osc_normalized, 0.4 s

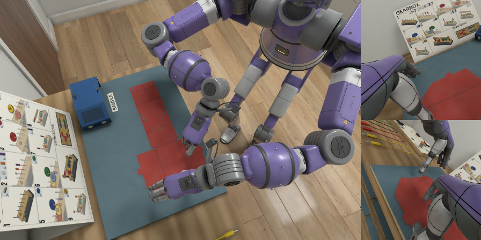R 523 -53 836, 10 1 -100, 99 5 10, 33, tips 15 14 110, 15 80 110, 6 43 74, -10 40 66. L 682 -36 874, 3 -32 -95, -84 51 -20, 96, tips 15 12 123, 21 -106 124, 4 -106 125, -13 -107 122. Base. Camera 825 125 1671, -37 -30 -88, -60 80 -2

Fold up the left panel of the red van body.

[0.002, 0.006, -0.074, 0.000, 0.000, 0.000, 0.31, 0.000, 0.000, 0.000, 0.000, 0.000, 0.000, 0.000, 0.000, 0.000, 0.000, 0.000, 0.000, 0.002, -0.014, -0.126, -0.005, -0.002, -0.009, -1.00, 0.000, 0.000, 0.000, 0.000, 0.000, 0.000, 0.000, 0.000, 0.000, 0.000, 0.000, 0.000, 0.000, 0.000, 0.000]
